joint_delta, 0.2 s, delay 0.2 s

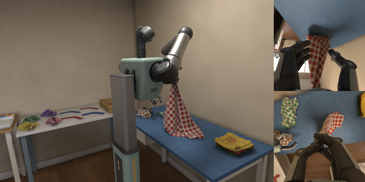R joints 136 -10 -112 95 -59 30 -62, 471 127 1284, 22 0 -98, -20 -98 -4, 0, tips 0 2 140, 23 -6 141, 0 16 150, -23 -5 141. L joints 95 73 -124 87 -44 49 -68, 469 362 1061, -1 -75 -67, 100 0 0, 50, tips 0 34 145, 23 -33 147, 0 -33 147, -23 -33 147. Torso joints 923. Base. Camera -630 -1044 1559, 51 84 -21, 85 -53 -5

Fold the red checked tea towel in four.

Rt500512492i500500500m500477491r500500499 L500500500500500500500501t500500500i500501500m500501500r500500500 B500500500
